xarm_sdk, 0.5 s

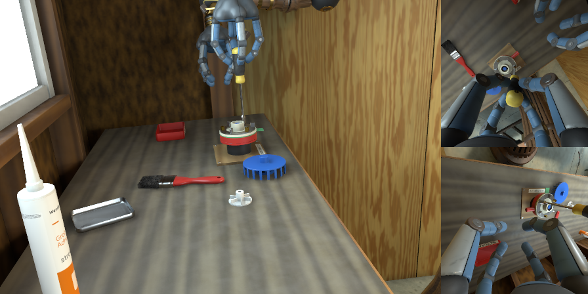R 633 -529 1142, 5 42 -91, 77 56 31, 53, tips 0 -36 178, 37 0 179, 0 36 179, -36 0 179. L 600 -352 1225, 0 0 -100, -2 -100 0, 33, tips 0 26 177, 27 1 178, 0 -27 177, -27 -1 177. Base. Camera 863 868 1383, -14 -94 -32, -98 18 -9
right.set_servo_cartesian([632.6, -528.9, 1142.2, 161.4, -17.2, 131.9])
right.set_gripper_position(231)
right.move_thumb(0.0, -36.3, 178.3)
right.move_index(36.5, -0.4, 178.8)
right.move_middle(0.1, 36.4, 178.6)
right.move_ring(-36.3, -0.4, 179.0)
left.set_servo_cartesian([600.1, -352.0, 1224.9, 179.8, -0.1, -1.1])
left.set_gripper_position(145)
left.move_thumb(0.0, 26.3, 177.2)
left.move_index(26.6, 1.3, 177.6)
left.move_middle(-0.1, -26.5, 177.3)
left.move_ring(-26.8, -1.0, 177.5)
base.move(0.0, 0.0, 0.0)

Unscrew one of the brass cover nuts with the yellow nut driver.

right.set_servo_cartesian([632.6, -528.7, 1142.2, 161.4, -17.2, 131.9])
right.set_gripper_position(232)
right.move_thumb(0.0, -35.9, 178.2)
right.move_index(36.5, -0.3, 178.9)
right.move_middle(0.2, 36.3, 178.7)
right.move_ring(-36.0, -0.4, 178.6)
left.set_servo_cartesian([599.6, -351.8, 1224.7, 179.9, 0.2, -18.0])
left.set_gripper_position(178)
left.move_thumb(0.0, 29.7, 178.7)
left.move_index(29.6, 0.3, 178.6)
left.move_middle(-0.1, -29.7, 178.4)
left.move_ring(-29.8, 0.0, 178.3)
base.move(0.0, 0.1, 0.0)
